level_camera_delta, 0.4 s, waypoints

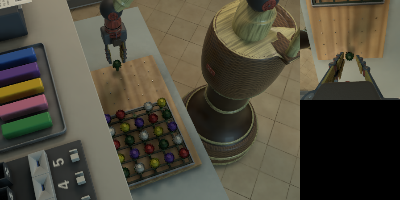R -114 1145 884, 0 100 -1, -94 0 -34, 42. Camera 1272, 2 86 51, 100 -2 0

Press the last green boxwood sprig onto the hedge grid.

R498517511501500500500
